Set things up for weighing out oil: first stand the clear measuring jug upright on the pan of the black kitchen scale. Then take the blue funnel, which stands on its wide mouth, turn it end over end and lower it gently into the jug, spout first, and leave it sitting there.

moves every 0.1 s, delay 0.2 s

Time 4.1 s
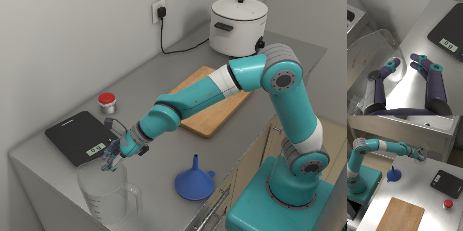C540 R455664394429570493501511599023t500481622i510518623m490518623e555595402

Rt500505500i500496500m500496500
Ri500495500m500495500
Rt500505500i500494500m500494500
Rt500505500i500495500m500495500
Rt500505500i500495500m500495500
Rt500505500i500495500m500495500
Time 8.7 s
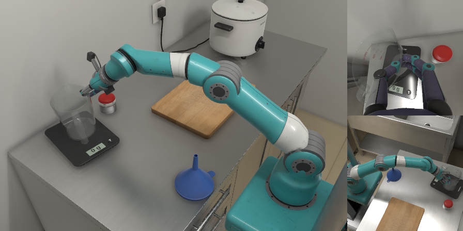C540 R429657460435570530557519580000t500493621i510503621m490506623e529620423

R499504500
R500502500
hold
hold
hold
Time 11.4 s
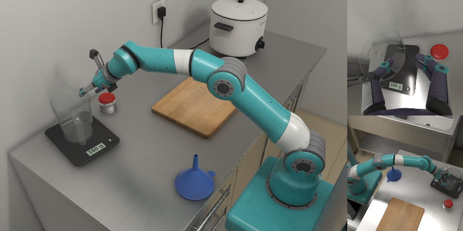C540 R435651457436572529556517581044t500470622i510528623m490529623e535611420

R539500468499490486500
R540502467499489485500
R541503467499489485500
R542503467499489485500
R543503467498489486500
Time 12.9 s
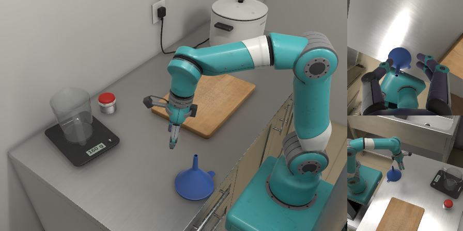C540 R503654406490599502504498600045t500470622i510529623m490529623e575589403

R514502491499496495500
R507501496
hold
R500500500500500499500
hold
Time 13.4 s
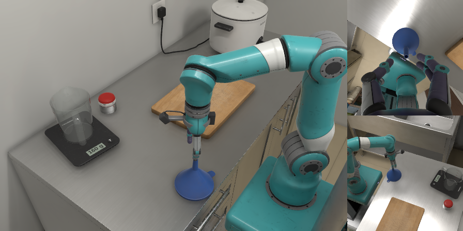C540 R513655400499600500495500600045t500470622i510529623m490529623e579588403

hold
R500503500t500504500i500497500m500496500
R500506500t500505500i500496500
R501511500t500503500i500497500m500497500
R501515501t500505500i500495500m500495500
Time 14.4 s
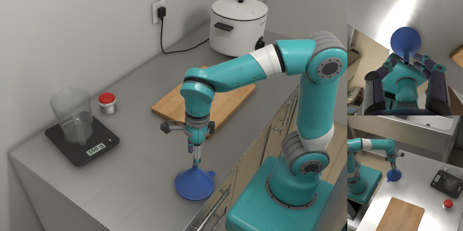C540 R514665400500600500495500600029t500478622i510522623m490522623e576589403

R500506500t500498501i500500501m500500501
Rt500498501
hold
hold
R501501500t500503499i500498499m500498499
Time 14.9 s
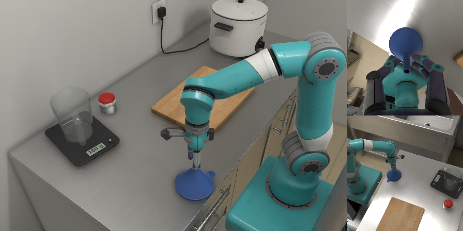C540 R513669400500600500495500600027t500479622i510521623m490520623e575589403

R502502500t500507498i500495499m500495499
Rt500505500i500495500m500495500
Rt500504500
Rt500503501i500496500m500496500
Rt500504500i500495500m500495500
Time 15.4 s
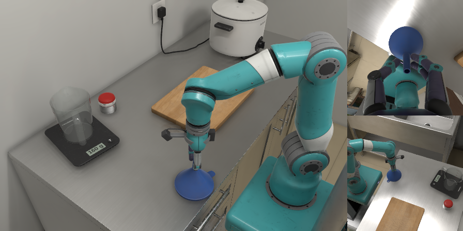C540 R514669400500600500495500600017t500484622i510516623m490516623e576589403

Rt500504500i500495500m500495500
Rt500504500i500495500m500495500
Rt500499500i500495500m500500499
Rt500502499i500498499m500497499
Rt500509496i500494497m500493497
Rt500516493i500491496m500489496
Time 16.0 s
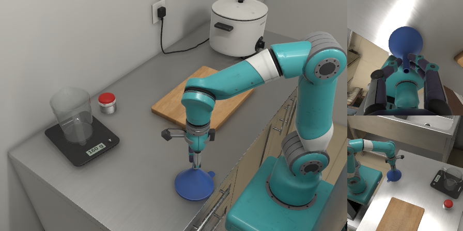C540 R514669400500600500495500600011t500486622i510511624m490512623e576589403

Rt500512495i500493497m500491497
hold
Ri500493497
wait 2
R500496500
R500492500500502500500
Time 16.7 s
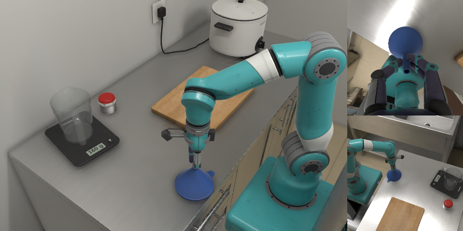C540 R514669400500600500495500600007t500489621i510510623m490512623e575589403

R500490500500507500500
R500489499499512500500
R500491498499520500500
R501495498500527500500m500490496
R501497497500531500500t500511495m500488495
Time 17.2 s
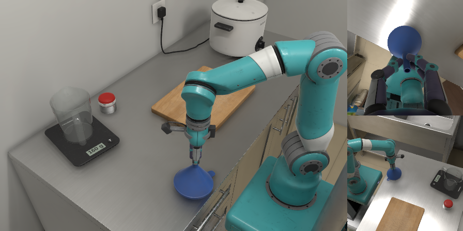C540 R514664400500600500514500599006t500489621i510509622m490512623e577589403

R501499497500533500500t500512495i500494498m500487495
R501500497500534500500t500514494i500494498m500485494
R501500498500534500500t500514493m500485493
R501500498500533500500t500514493i500494498m500483493
R501500498500534500500
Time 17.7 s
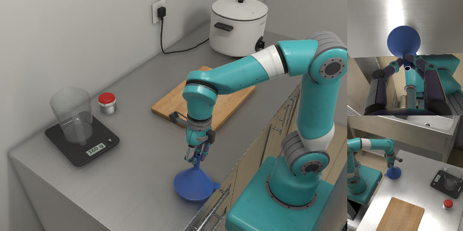C540 R514664398500600500569500573005t500491621i510507621m490512623e578588403

R501500498500534500500
R501500498500533500500
R501503498500530500500
R501507498500525500500
R501509499500517500500
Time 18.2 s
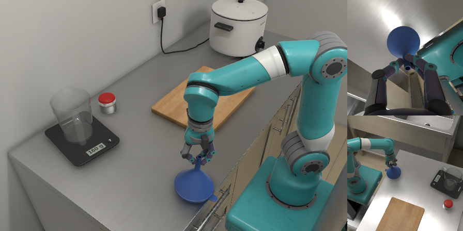C540 R515664397500600500598500519004t500491621i510507622m490512623e578588403

R500510499499510500500
R500509499
R500506500500501500500
hold
Ri500496499m500483493
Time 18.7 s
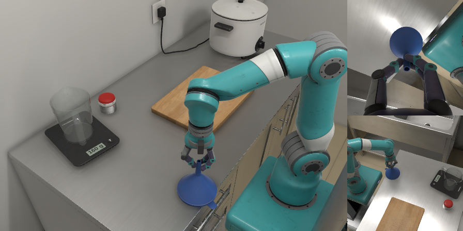C540 R515668397499600500600501501004t500490621i510506621m490512623e577588402

R500505500
hold
Rt500511495i500497499m500488495
Rt500504499i500499500m500496499
Rt500499500i500501500m500501500
Rt500498500i500502500m500502500
Rt500497500i500504500m500503500
Rt500496500i500506501m500503500
Rt500491500i500514502m500507500
Ri500513502
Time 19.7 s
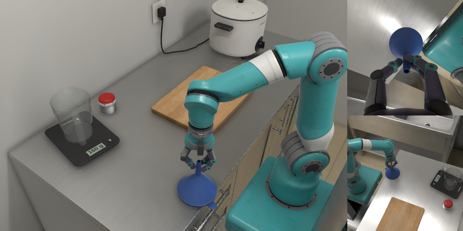C540 R515669397500600500600500501010t500487621i510507621m490516623e577589402

Rt500494501i500509502m500504500
Ri500504501m500501500
hold
hold
R500496500t500496500i500505500m500504500
R500490500i500504500m500503500
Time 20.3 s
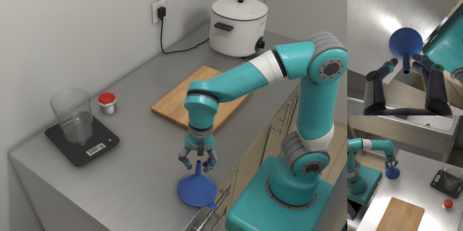C540 R515669397500600500600500501028t500478622i510520623m490521623e577589402

R501482499t500495500i500506500m500505500
R504476497
R512475490
R521477484501500499500
R527484479502498498500
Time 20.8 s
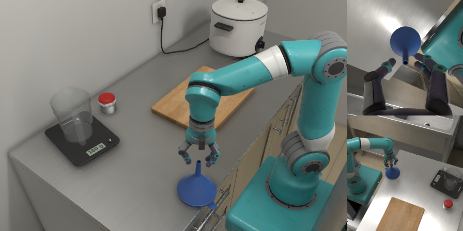C540 R517660396499600500600501501038t500473622i510526623m490526623e582588403

R529492478503496496500
R524501481507492493500
R516507486511488490500
R506512490515484487500
R501516492517481486500
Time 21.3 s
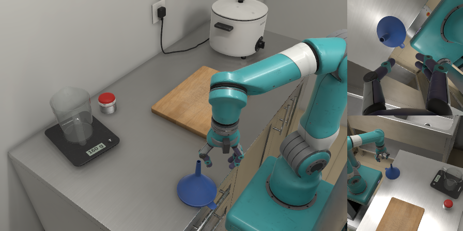C540 R530655385506599509599493510039t500473622i510527623m490526623e586588403

R499517493518480485500
R499517494519480485500
R499517493519480486500
R499516493519480486500
R499516493519480486500
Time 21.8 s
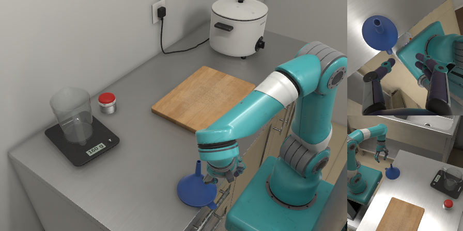C540 R531663382521586547584460536039t500473622i510527623m490526623e568592389

R500517493519480486500
R500517492519481486500
R500516492519481486500
R500516492520481486500
R500516493520481486500
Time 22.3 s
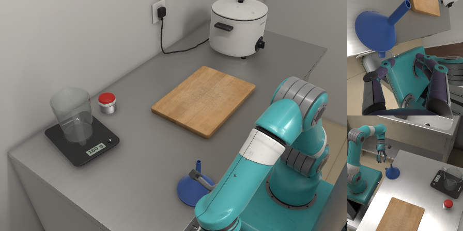C540 R531672379516556581553426541039t500473622i510527623m490526623e557603370

R500516492519481486500
R500516492519481486500
R500516492519481486500
R499516492518482487500
R499516494515486490500
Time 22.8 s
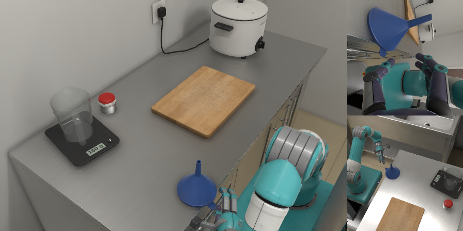C540 R530680375493520598518404521039t500473622i510527623m490526623e556618352

R499515496512489492500
R499512498507493495500
R499509499503497498500
hold
R500501501
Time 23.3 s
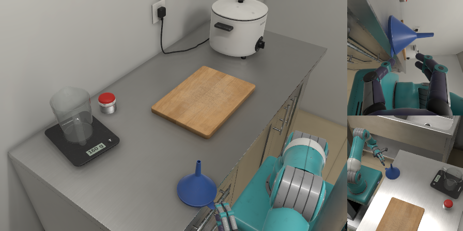C540 R529687372474500596500400500039t500473622i510527623m490526623e557629344

hold
R500500500
R500501500t500502500i500497500m500497500
R500503501t500505499i500497499m500497499
R499505503t500504500i500497500m500497500
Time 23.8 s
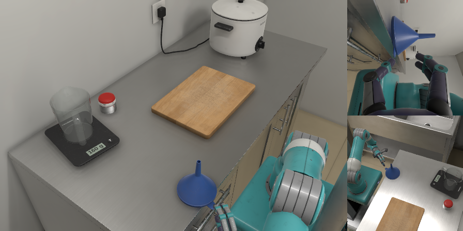C540 R529688372474500596500400500039t500473622i510527623m490526623e557629344

R498509506500499500500t500503499i500498499m500498499
R498512508t500507498i500494499m500494499
R498512511t500503500i500495500m500495500
R497510513t500502501
R496506514t500502500i500499500m500499500
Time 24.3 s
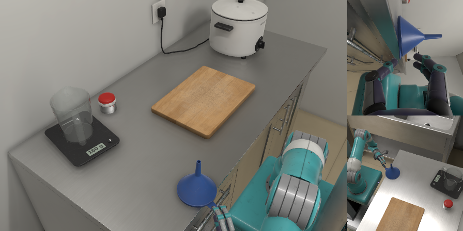C540 R528693376473500596500400500026t500481621i510521622m490520622e555632343

R497502513t500509497i500494498m500494498
R498501509t500502500i500499500m500499500
R498500505t500504499i500496499m500496499
R499500502t500495502i500502501m500502501
R500500501m500502501
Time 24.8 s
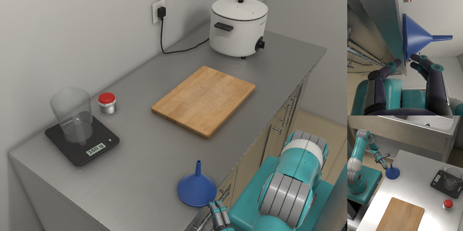C540 R527695381473500596500400500018t500485621i510517622m490517622e552632345

Ri500502501
hold
Rt500504500i500497500m500497500
Rt500505500i500496500m500496500
Rt500505500i500496500m500496500
Rt500505500i500496500m500496500
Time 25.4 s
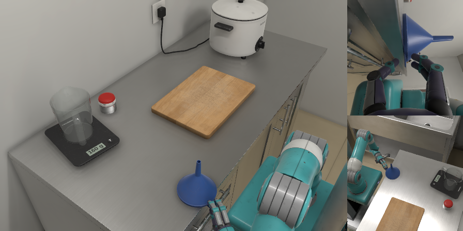C540 R527695382473500596500400500020t500483622i510517623m490517623e552632345

Rt500505500i500496500m500496500
Rt500505500i500496500m500496500
Rt500505500i500496500m500496500
Rt500505500i500496500m500495500
Rt500505500i500496500m500495500
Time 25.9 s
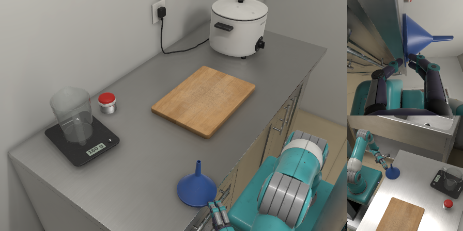C540 R527695381473500596500400500007t500490622i510512623m490511623e552632345

Rt500504500i500496500m500495500
Rt500500499i500501500m500497500
Rt500510495i500494497m500493497
Rt500519488i500487493m500486492
Rt500525483i500481490m500481489
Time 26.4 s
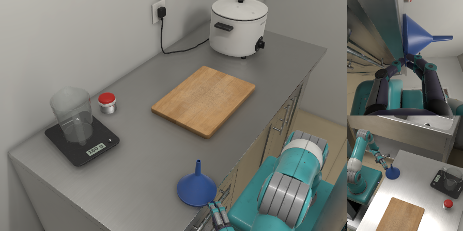C540 R527695381473500596500400500001t500493623i510509623m490508624e552632345

hold
Rt500523485
hold
hold
R500497500
R500494501
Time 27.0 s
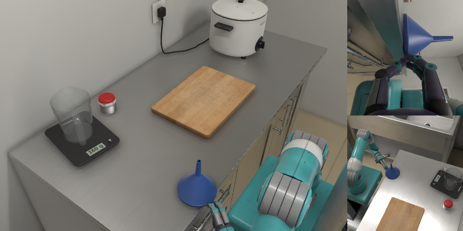C540 R527695381473500596500400500000t500496621i510507622m490507623e552632345

R499488502
R499483504
R498479506
R498478508
R499483507
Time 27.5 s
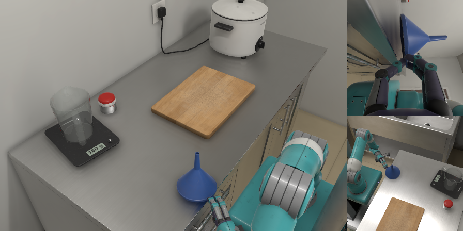C540 R526687383473500596500400500000t500496621i510507622m490507623e553625348

R499489504
R499495502t500522486m500481489
hold
R500500500
hold
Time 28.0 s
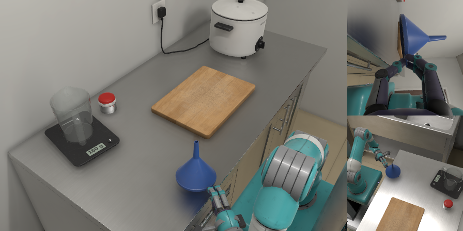C540 R525682385473500596500400500000t500496621i510507622m490507623e554621351

R500499500500499500500
R497497502501498497500
R492493504503497494500
R484487507505495489500
R478482511507493484500
R473477514510491480500
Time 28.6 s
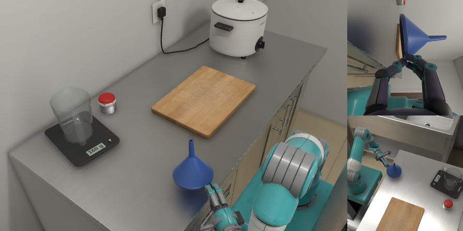C540 R522679387468499595491401496000t500496621i510507622m490507623e553618354

R470474514512489477500
R469472514513488476500
R469472515513488477500
R468472515514489477500
R468471514514489477500
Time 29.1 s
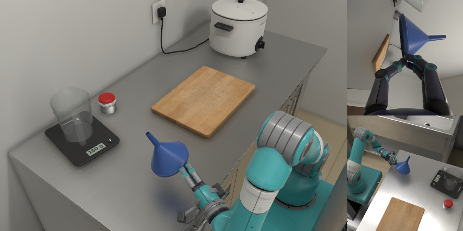C540 R505665394450497586455416471000t500496621i510507622m490507623e553607367

R469471514514488477500
R470471515515488477500t500521486m500480488
R470471515516489478500
R470470514516488479500
R471470514516488479500
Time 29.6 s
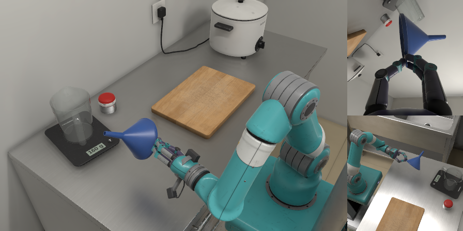C540 R487649402433501574434453441000t500496621i510507622m490507623e558597383

R472471516517488479500
R473471516518488479500
R474472516518488479500
R475472516517488480500
R476473517518487481500
